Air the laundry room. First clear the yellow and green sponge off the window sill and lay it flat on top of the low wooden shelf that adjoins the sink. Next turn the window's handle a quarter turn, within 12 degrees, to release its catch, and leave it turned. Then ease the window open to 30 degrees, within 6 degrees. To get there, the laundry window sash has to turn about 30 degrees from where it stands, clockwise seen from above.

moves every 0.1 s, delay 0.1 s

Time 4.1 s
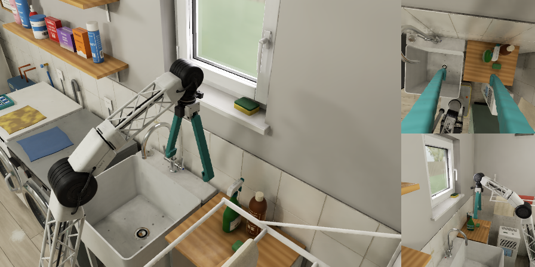C536 R488736520500600500572500431190e396693455

hold
R501496501501500499500
R504489502502500497491
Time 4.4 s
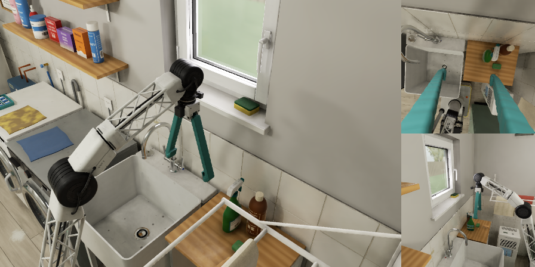C536 R488736520500600500572500431190e396693455

R507479504504501495500
R511470507507501493482
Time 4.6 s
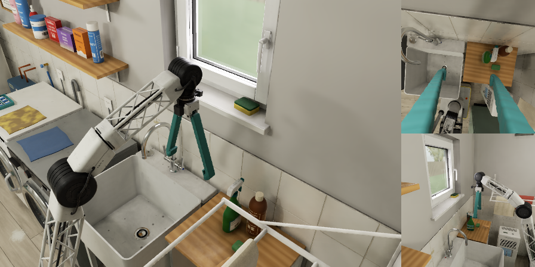C536 R489733520503600502572499431188e396693455

R514461508509501491500
R516456509510501489486
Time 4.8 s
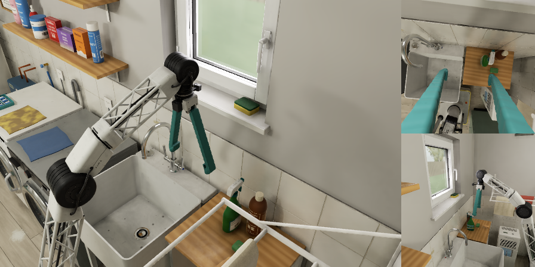C536 R491725522508599508572500430173e395693454

R518454510510501488500
R518452511510501488487
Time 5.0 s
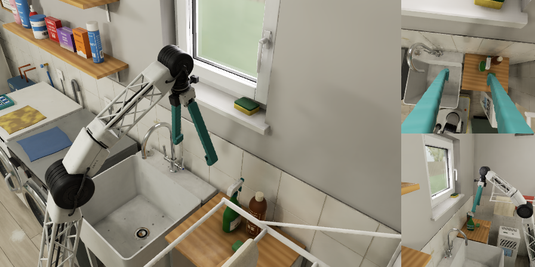C536 R495716524516598515571499430164e395693453

R519453512511502488500
R520454512511502488487
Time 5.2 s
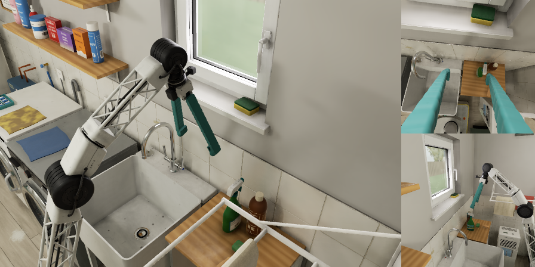C536 R499705527523595522570499429155e394692452

R523455514511501488500
R527458517511501488487
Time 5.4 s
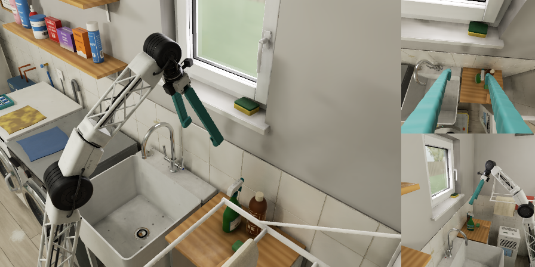C536 R503696529531591529569499428146e394692451

R530462520511502487500
R533466524511502487493
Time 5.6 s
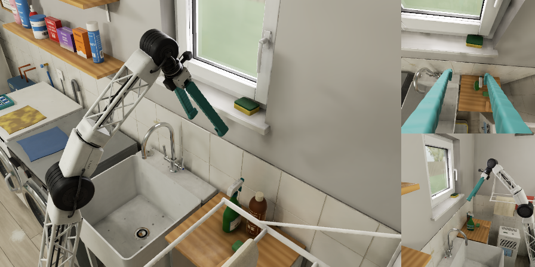C536 R509687533538585535568499427137e395692451

R534473525511501488500
R536481525511501488500
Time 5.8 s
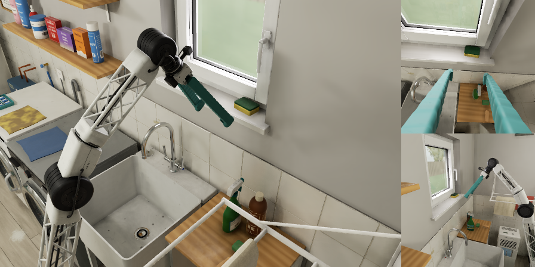C536 R516680539545579541567499426134e395692451

R531487522509501490500
R525492519506501493500
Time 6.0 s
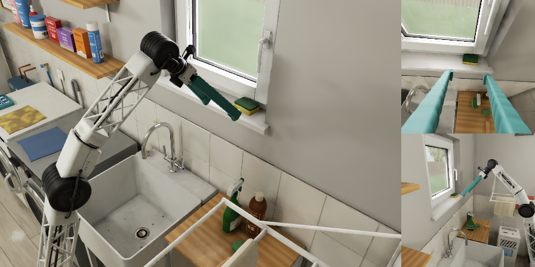C536 R523677544550573545567500426134e393692449

R520497515504500495500
R513497510
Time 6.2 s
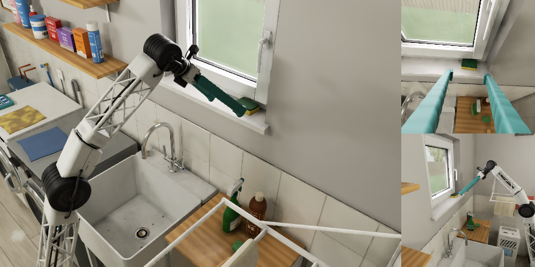C536 R528676548553570547567500425134e393692449

R506497505
hold
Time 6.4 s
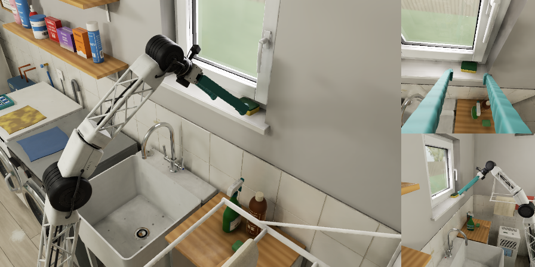C536 R530675550554569548567500426134e394692450

hold
hold
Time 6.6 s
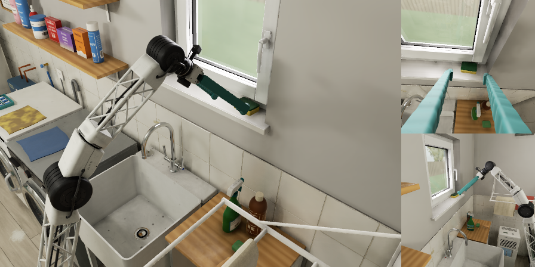C536 R530676550554569549567500426134e394692450

R501501501500500500497
R505503504
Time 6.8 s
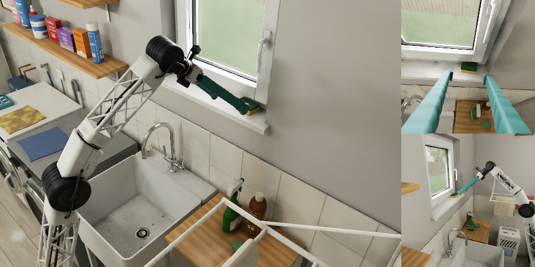C536 R530675550554568549567500426134e393692449

R511507508
R518512515
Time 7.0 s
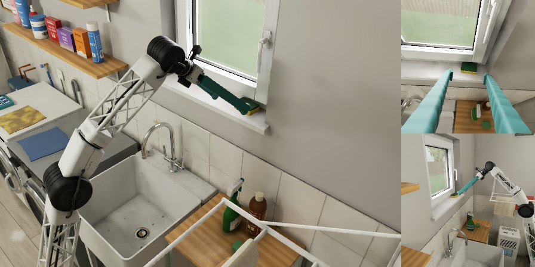C536 R531676551554569549567500426133e394692450

R525515520501500499488
R529519524
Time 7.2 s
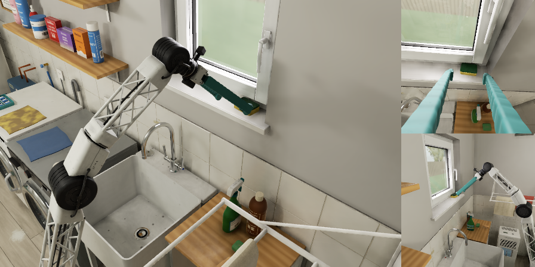C536 R535679555554569549567500426129e397693452

R528518523
R524515520500500500500
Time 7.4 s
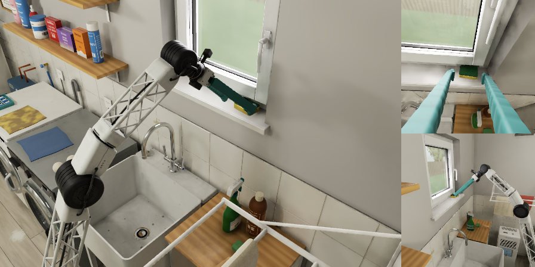C536 R541683560554568549567500426119e401695455

R518510514
R512506509
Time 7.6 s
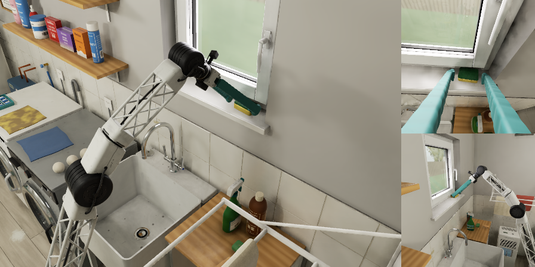C536 R546686564554569548567500426119e407698460

R508504506
R504503504
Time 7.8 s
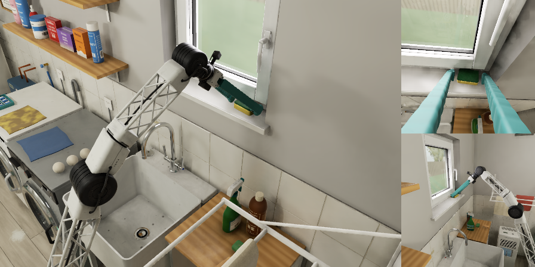C536 R548688566554569549567500426119e410700462

hold
hold
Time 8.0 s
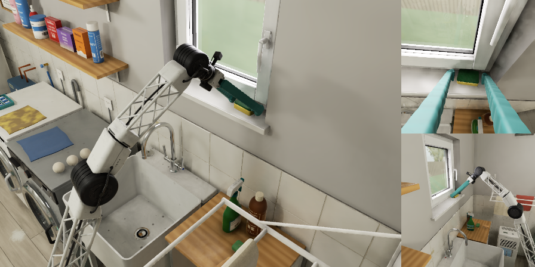C536 R549688567554569549567500426119e411700462

R499499499500500500460
R500500499500500500460
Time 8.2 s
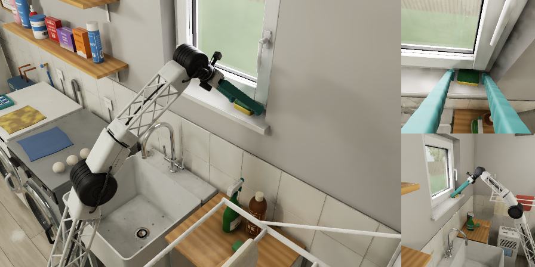C536 R549688567554568549567500426119e410700462

R500500500500500500460
hold
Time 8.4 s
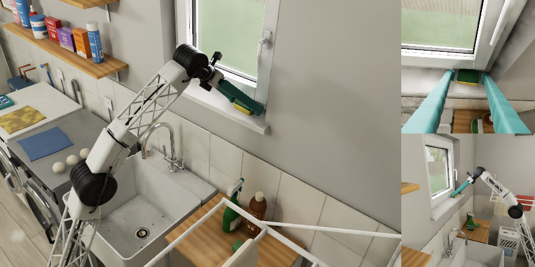C536 R549688567554568549567500426119e410700462

hold
R500500500500500500462
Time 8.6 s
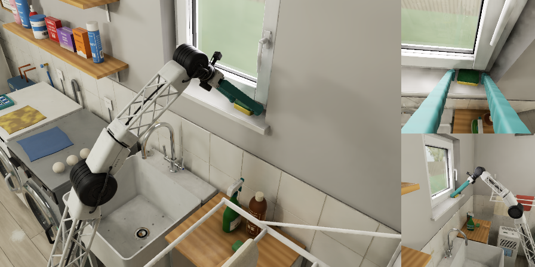C536 R549688567554568549567500426111e410700462

hold
hold
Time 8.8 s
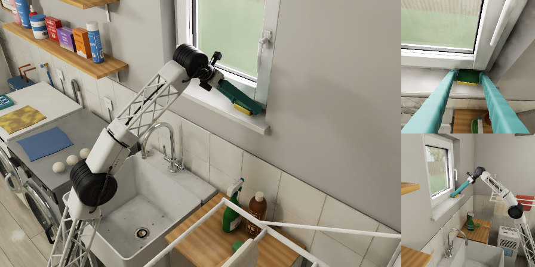C536 R549688567554568549567500426094e410700462

hold
hold
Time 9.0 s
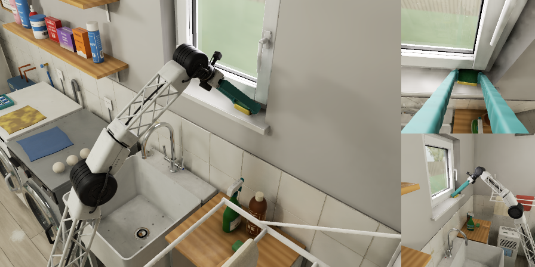C536 R549688567554568549567500426080e410700462

hold
hold
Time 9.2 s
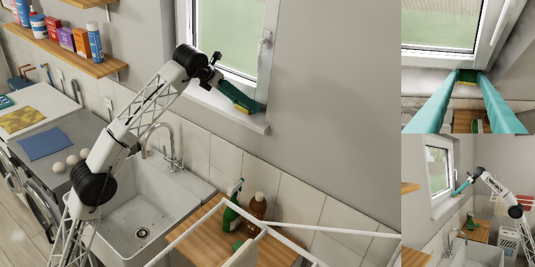C536 R549688567554568549567500426078e410700462

hold
hold
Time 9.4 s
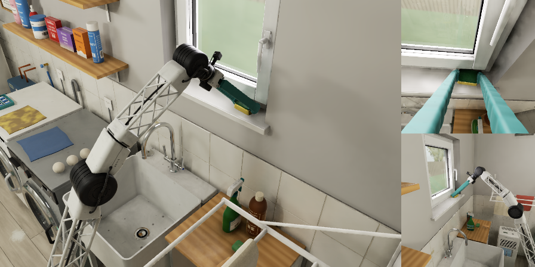C536 R549688567554568549567500426078e410700462

R495498495
R489495489
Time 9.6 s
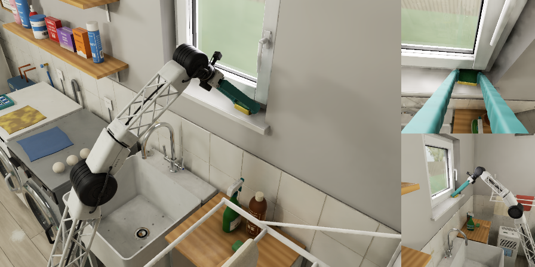C536 R549688567554569549567500426078e410700462

R481492481
R476492475
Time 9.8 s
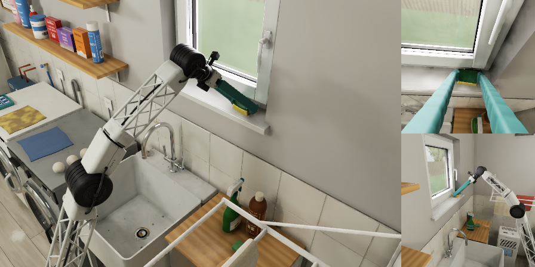C536 R546687564554568549567500426078e407698460

R468490467
R463493463
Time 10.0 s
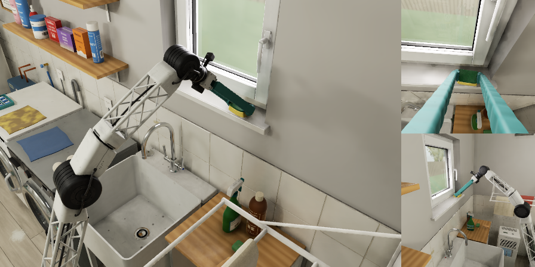C536 R540685557554568549567500426078e400694454

R461495460500501500500
R462497458499503501500
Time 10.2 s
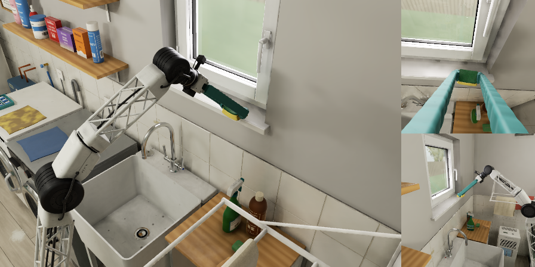C536 R533684549555568550567500426078e389690446

R462498458499504501500
R462502460498504501500
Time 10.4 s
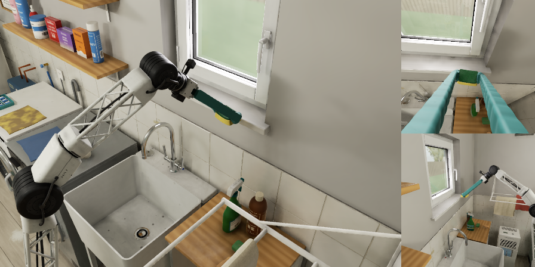C536 R525683540556567549565501424078e377686438

R463508460498504501500
R466518462498504501500
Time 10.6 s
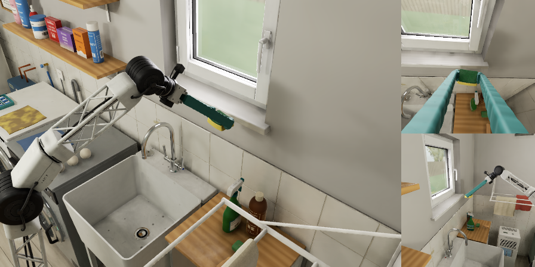C536 R517684531557567547563500423078e365684431

R469527465499504501500
R472534468499504502500
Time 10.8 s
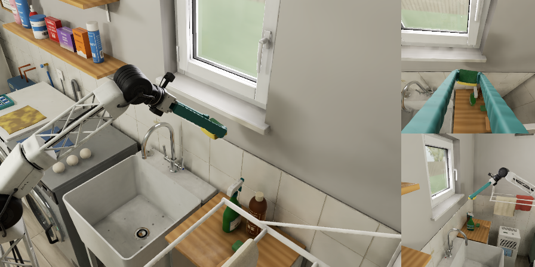C536 R510689522559567546561500421078e353683424

R478542473498505502500
R482547477498505502500
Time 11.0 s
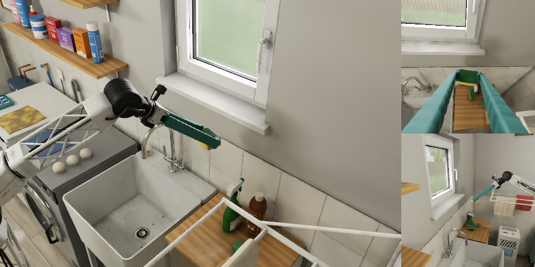C536 R505697516560567545559501419078e341683418

R484549481498504501500
R487551483498504501500
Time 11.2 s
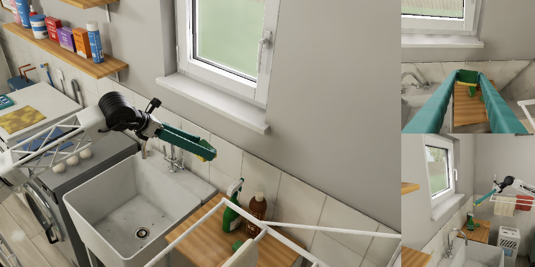C536 R502707511561567542556501417078e332684414

R489552485498504502500
R490553486498504502500
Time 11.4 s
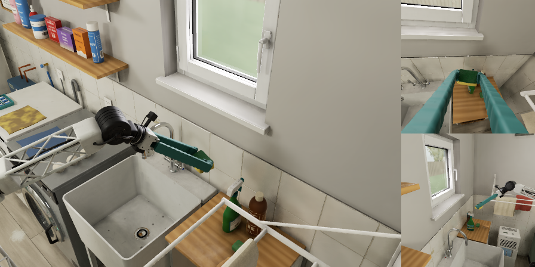C536 R499718508563567540554500416078e325685410

R491553488499504502500
R492553489499504501500
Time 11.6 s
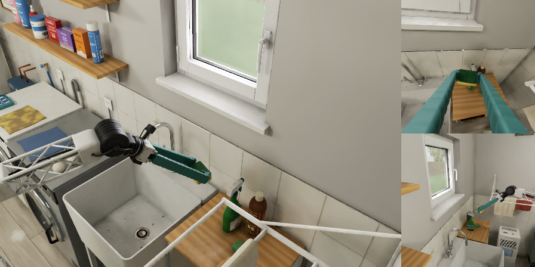C536 R497730505563567538552500414078e320686407

R493554490499504501500
R494554492499504501500
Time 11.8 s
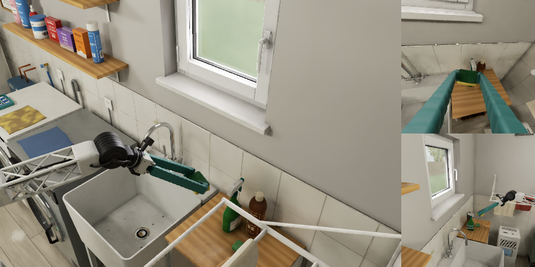C536 R496742502565567537549500413078e316687404

R496555494499504502500
R497555496499503502500
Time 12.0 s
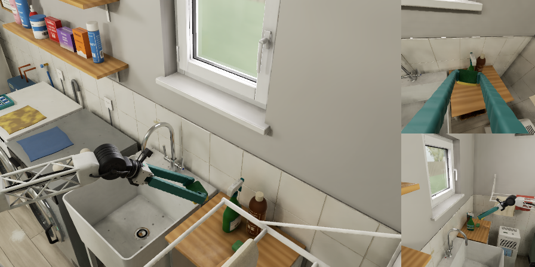C536 R495753501565567535547500412078e313687402

R498555498
R499555499
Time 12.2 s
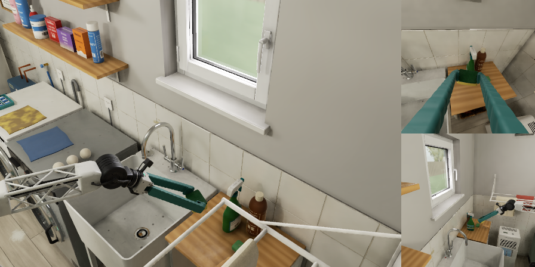C536 R494765500566568533545500411078e313688402

R499555499
R500553499
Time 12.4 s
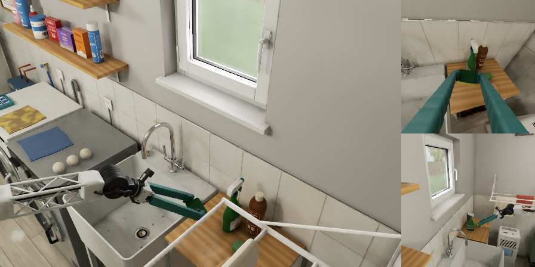C536 R494777500566568533545500411078e314687402

R500549500
R499544500
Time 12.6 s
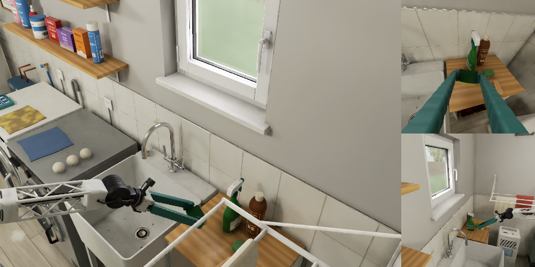C536 R494789500566568533545500411078e315687403

R499536500
R500528500
